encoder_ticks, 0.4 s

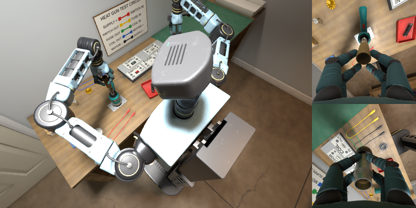R joints 102 70 -82 77 90 -110 -140, 477 -476 302, 0 0 -100, -84 54 0, 7, tips 19 -12 130, 19 11 129, -19 11 129, -19 -12 129. L joints 107 20 -95 81 -74 94 -58, 503 56 275, 0 1 -100, -47 -88 -1, 24, tips 18 20 131, 19 -21 131, -19 -13 129, -19 13 129. Torso joints 722. Base. Camera -34 214 887, 35 -35 -87, -72 -70 -1
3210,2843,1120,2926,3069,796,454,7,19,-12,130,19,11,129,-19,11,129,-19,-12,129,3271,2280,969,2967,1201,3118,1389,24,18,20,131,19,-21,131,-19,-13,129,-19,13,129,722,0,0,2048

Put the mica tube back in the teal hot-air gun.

3210,2843,1120,2927,3069,795,455,0,18,-3,126,19,-6,121,-19,-6,121,-19,7,120,3263,2270,961,2961,1192,3115,1390,9,18,14,129,19,-12,129,-19,-13,129,-19,13,129,722,0,0,2048
